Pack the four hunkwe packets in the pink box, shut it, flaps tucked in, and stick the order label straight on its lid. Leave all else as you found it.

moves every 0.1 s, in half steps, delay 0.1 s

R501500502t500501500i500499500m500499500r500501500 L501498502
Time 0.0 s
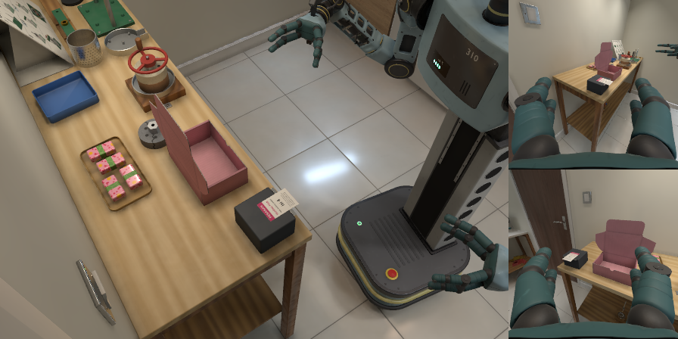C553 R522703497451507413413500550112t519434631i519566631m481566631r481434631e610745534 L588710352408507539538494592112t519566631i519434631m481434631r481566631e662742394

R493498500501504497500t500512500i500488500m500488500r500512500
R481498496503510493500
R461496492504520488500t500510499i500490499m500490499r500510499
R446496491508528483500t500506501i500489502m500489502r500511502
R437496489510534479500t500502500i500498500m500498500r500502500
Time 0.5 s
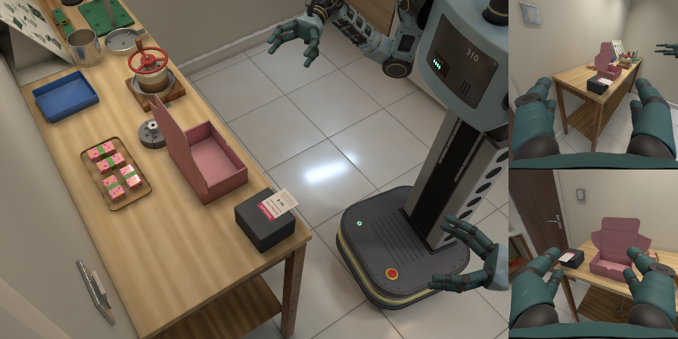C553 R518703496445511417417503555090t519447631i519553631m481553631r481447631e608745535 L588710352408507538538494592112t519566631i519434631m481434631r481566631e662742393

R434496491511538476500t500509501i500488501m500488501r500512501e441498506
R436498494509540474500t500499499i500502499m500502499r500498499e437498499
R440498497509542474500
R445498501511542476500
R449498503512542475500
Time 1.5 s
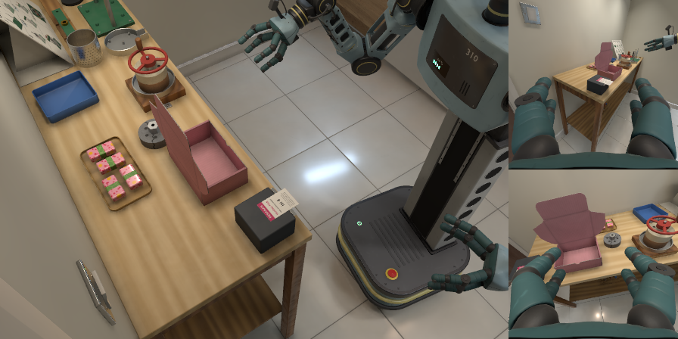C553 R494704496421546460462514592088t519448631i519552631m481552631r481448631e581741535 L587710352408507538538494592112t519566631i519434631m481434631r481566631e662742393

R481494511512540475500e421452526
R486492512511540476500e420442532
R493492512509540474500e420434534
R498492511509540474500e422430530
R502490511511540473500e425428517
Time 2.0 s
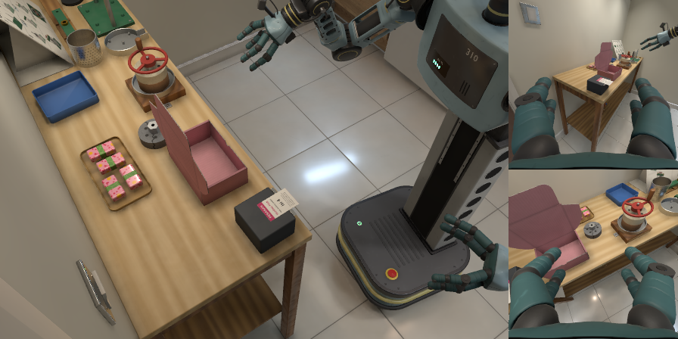C553 R491703498423562487492511599088t519448631i519552631m481552631r481448631e565731540 L587710352408507538538494592112t519566631i519434631m481434631r481566631e662742394

R507482503511536476500e421388550
R511482502511536476500e424344584 L503500501
R514486510510532479500e440336583
R514492517507528481500e463362563
R513496516503520486500e481408537
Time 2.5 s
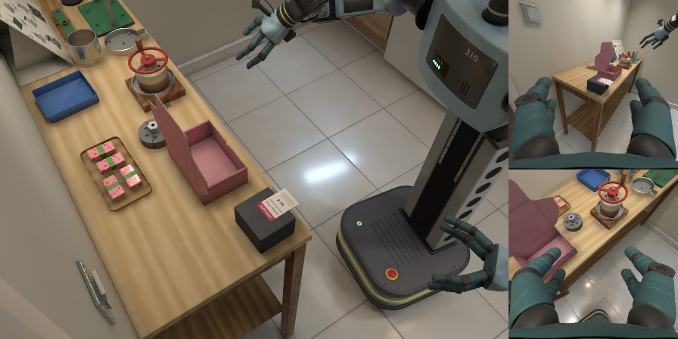C553 R492701498433573512519501598088t519448631i519552631m481552631r481448631e549707551 L588710352408507538538494592112t519566631i519434631m481434631r481566631e662742394

Re492452517
R505498504
hold
hold
hold
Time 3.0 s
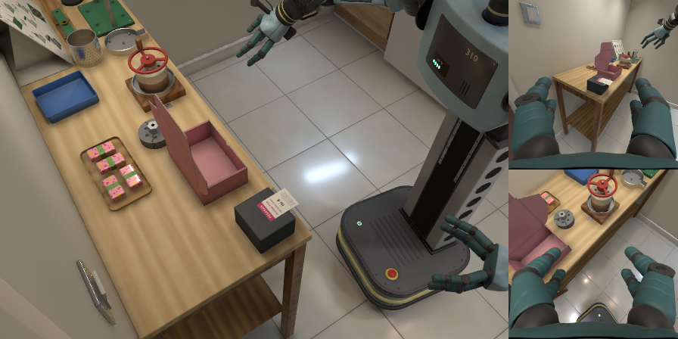C553 R493700500438576517525500597088t519448631i519552631m481552631r481448631e546695555 L588710352408507539538494592112t519566631i519434631m481434631r481566631e662742394

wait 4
Re499490503
R503498501e501468516
Re503446527
Re506434530
Re508430531
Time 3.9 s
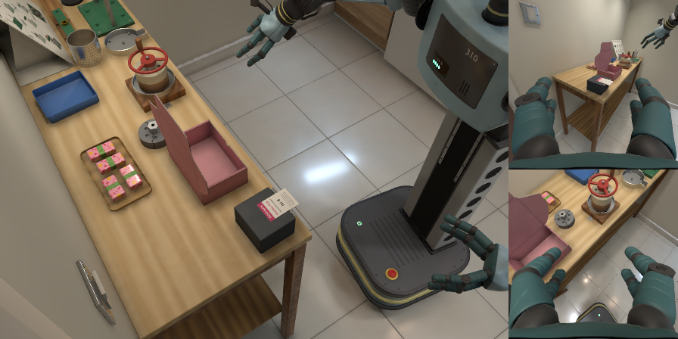C553 R493700500437576516525500597088t519448631i519552631m481552631r481448631e546691557 L588710352408507538538494592112t519566631i519434631m481434631r481566631e662742394

Re508432523
Re512434521 Le500500500
Re511438517 Le500502500
Re513440516
Re512442511
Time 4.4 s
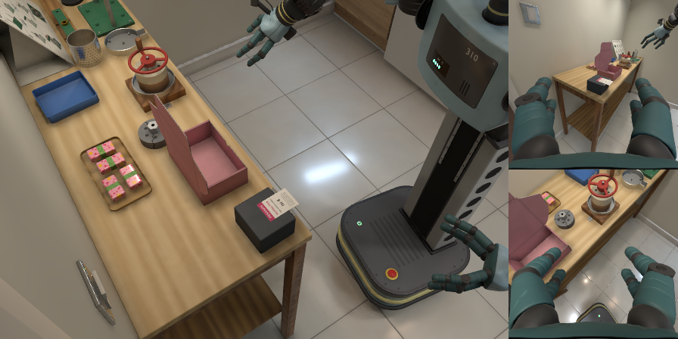C553 R493700500437576517525499597088t519448631i519552631m481552631r481448631e548677562 L588710352408507538538494592112t519566631i519434631m481434631r481566631e662742394

hold
hold
R504500502
hold
hold
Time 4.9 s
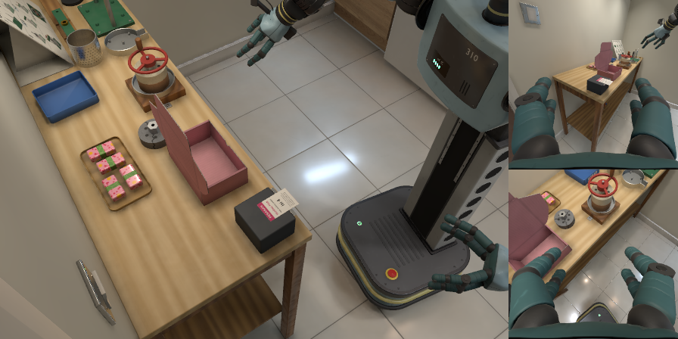C553 R494700500438576516525500597088t519448631i519552631m481552631r481448631e550670563 L588710352408507538538494592112t519566631i519434631m481434631r481566631e662742394

hold
B500499501
B501494504
B502488509
B502481514
B503474519
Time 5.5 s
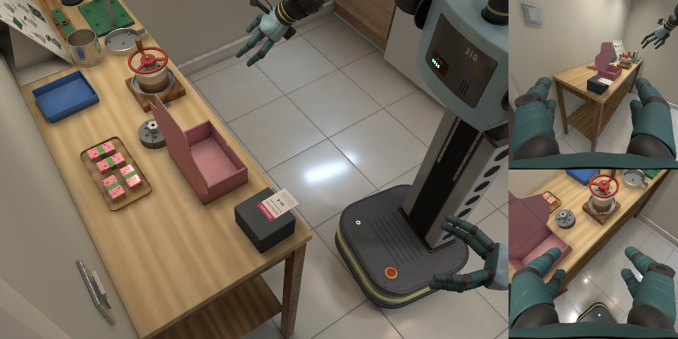C553 R492700500437576515523500597088t519448631i519552631m481552631r481448631e545670565 L588710353407507537536494593112t519566631i519434631m481434631r481566631e661742398

B505468523
B506463527
B506458531
B507453535
B508449539
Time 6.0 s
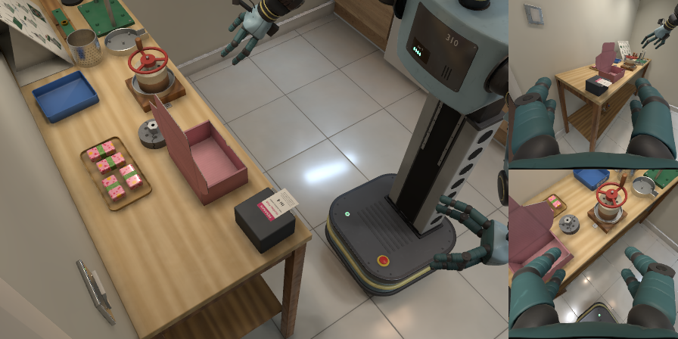C553 R479700502436576509513500599088t519448631i519552631m481552631r481448631e524670572 L590710366404507527527494596112t519566631i519434631m481434631r481566631e658742419

B509445542
B509441544
B510437546
B511435548
B511433549
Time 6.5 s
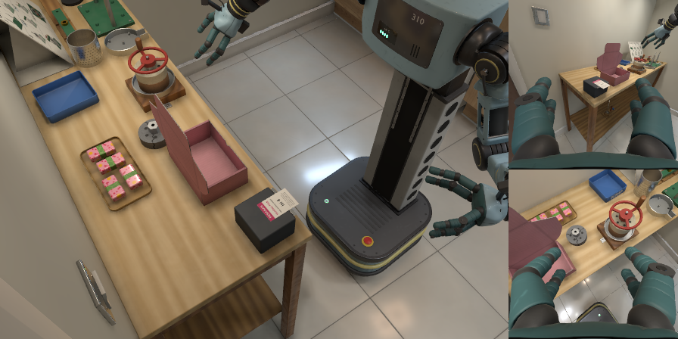C553 R458700501435576498496500600088t519448631i519552631m481552631r481448631e490670578 L590710385401507511510494599112t519566631i519434631m481434631r481566631e648742450

B511432550
B511432551
B512432551
B512432551
B511433550
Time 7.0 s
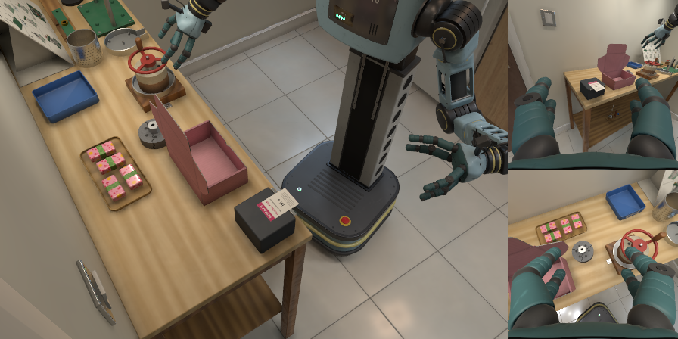C553 R434700496437576486477500597088t519448631i519552631m481552631r481448631e451670578 L586710408401507492491494599112t519566631i519434631m481434631r481566631e631742482

B510435548
B510437546
B510440545
B509444542
B508448539
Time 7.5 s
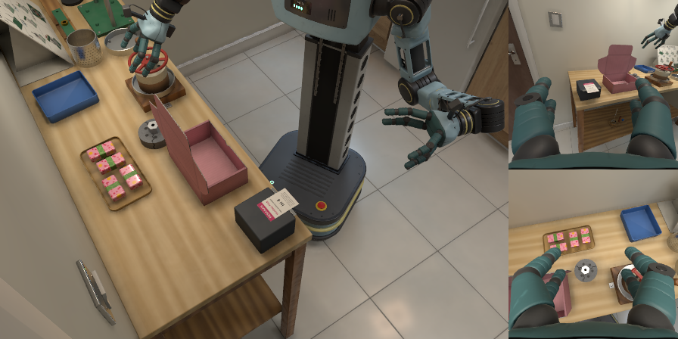C553 R415700489440576475462500592088t519448631i519552631m481552631r481448631e422670573 L579709427403507475475494597112t519566631i519434631m481434631r481566631e614742504

B507452535
B507457532
B506462528
B505468524
B503474519
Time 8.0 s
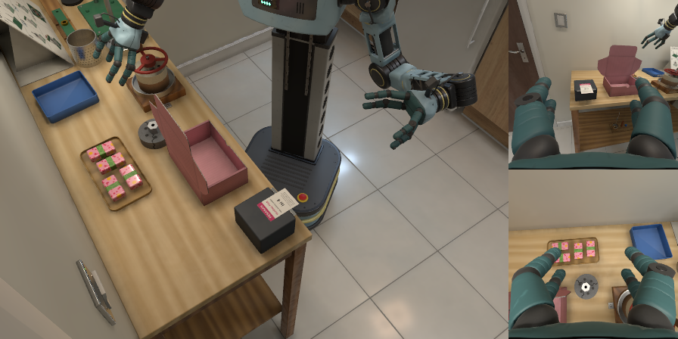C553 R400700479444576467449500586088t519448631i519552631m481552631r481448631e394670563 L571710441408507462462494592112t519566631i519434631m481434631r481566631e593742524

B502480515
B502486510
B501493505
hold
hold
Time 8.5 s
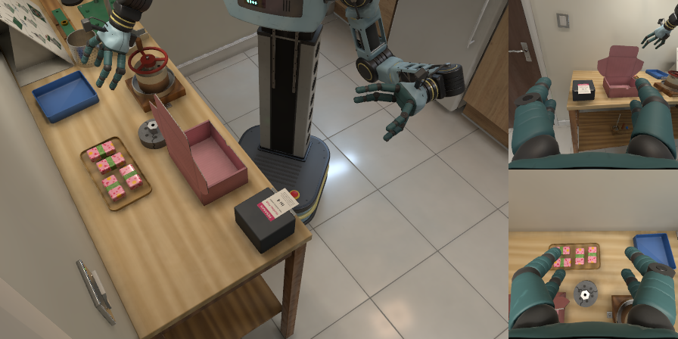C553 R396700476446576465446500584088t519448631i519552631m481552631r481448631e387670560 L568709445409507458458494591112t519566631i519434631m481434631r481566631e588742528

hold
hold
hold
R497514485
R498532468501500497500
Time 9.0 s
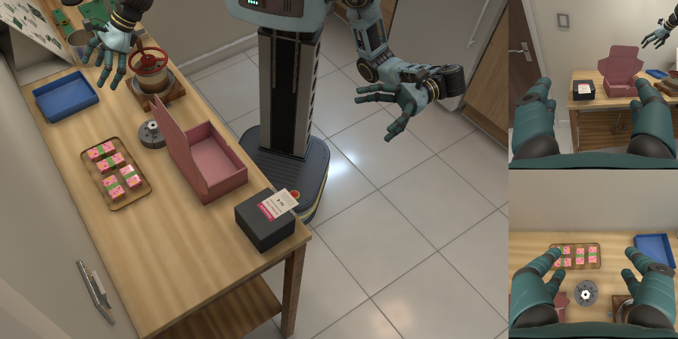C553 R396700476446576465446500584088t519448631i519552631m481552631r481448631e388670560 L569710445409507458458494591112t519566631i519434631m481434631r481566631e589742528

R496554443504498495500
R492570426504498492500
R490580413506498491500
R490586408505496489500
R490590406505496489500
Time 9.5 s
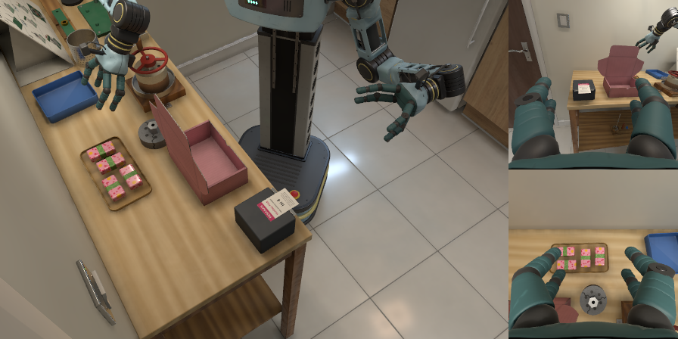C553 R395711464449579467445499584088t519448631i519552631m481552631r481448631e389672551 L569710445409507458458494591112t519566631i519434631m481434631r481566631e588742528

R492590405505496489500
R492590405503496491500
R494592405502496492500
R498590410
R504588420
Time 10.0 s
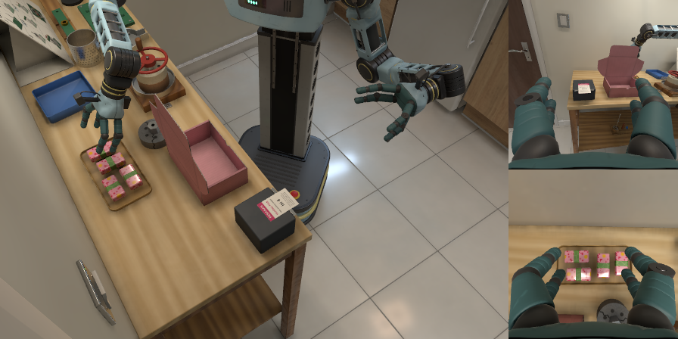C553 R393730444456585470444499583088t519448631i519552631m481552631r481448631e397679534 L569710445409507458458494591112t519566631i519434631m481434631r481566631e588742528

R508574437
R512556456
R508534476498500501500
hold
hold
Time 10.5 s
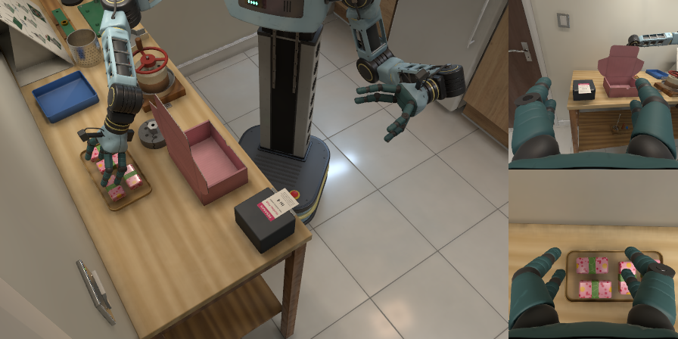C553 R395744431457585470443500582088t519448631i519552631m481552631r481448631e407685523 L569710445409507458458494591112t519566631i519434631m481434631r481566631e588742528

hold
hold
R498516501
R497534502500498500500
R496552501
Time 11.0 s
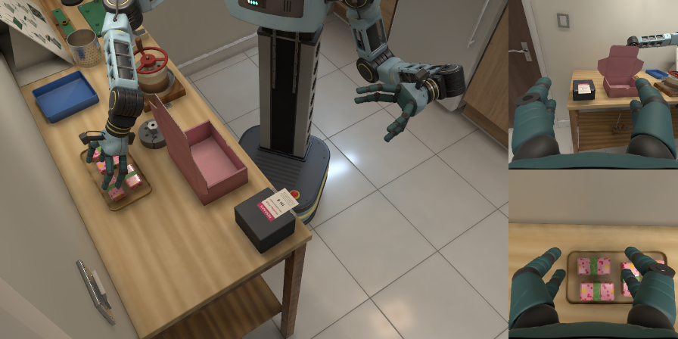C553 R395747431456585470443500582088t519448631i519552631m481552631r481448631e407686522 L569710445409507458458494591112t519566631i519434631m481434631r481566631e588742528

R493562500
R492560498
R492552498
R494542499
R494532499
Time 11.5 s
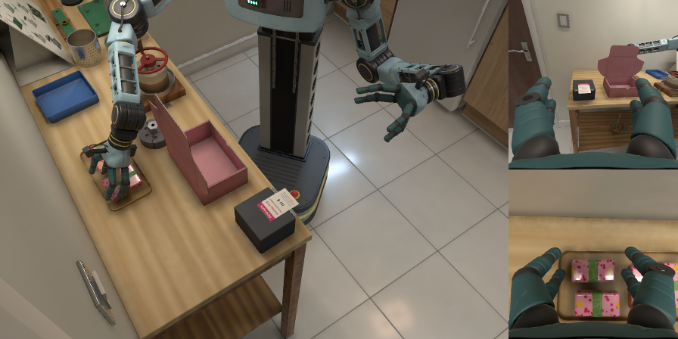C553 R393758430457585470443500582088t519448631i519552631m481552631r481448631e410691521 L569710445409507458458494591112t519566631i519434631m481434631r481566631e588742528

R496520501
hold
R499502503
hold
hold
Rt500506501i500496500m500496500r500504500
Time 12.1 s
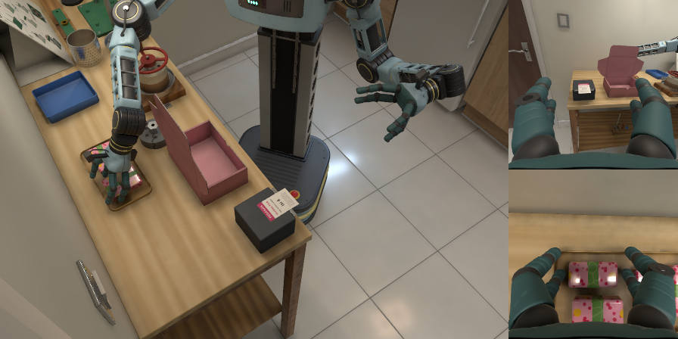C553 R392762430457585470443500582088t519448631i519552631m481552631r481448631e412693520 L569710445409507458458494591112t519566631i519434631m481434631r481566631e588742528

hold
Rt500505500i500496500m500496500r500504500
Rt500504500i500496500m500496500r500504500
Ri500496500m500496500r500504500
Rt500503500i500495500m500495500r500505500
Rt500507500i500489500m500489500r500512500
